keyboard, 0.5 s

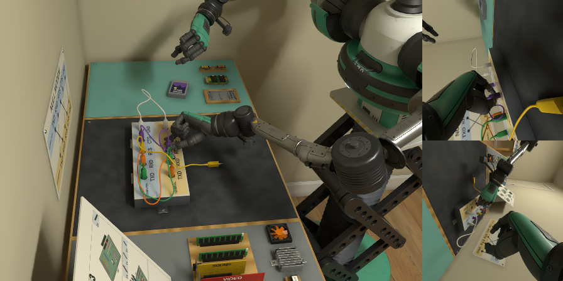R -57 608 1137, -77 57 -28, 34 1 -94, 14, tips 15 27 124, 15 68 126, 6 43 74, -10 40 66, -21 39 59. L -57 754 909, -76 54 -37, 47 5 -88, 0, tips 11 -41 122, 15 -63 126, 7 -45 62, -10 -43 56, -22 -42 51. Base. Camera 1629, 4 63 78, 100 -7 0

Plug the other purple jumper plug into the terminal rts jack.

R> d12 f6 s17 i1 l2 x1 L> d15 r16 w5 z12 thumb 2 13 3 index 0 -8 -1 middle 0 0 2 ring 1 3 3 little 0 1 1
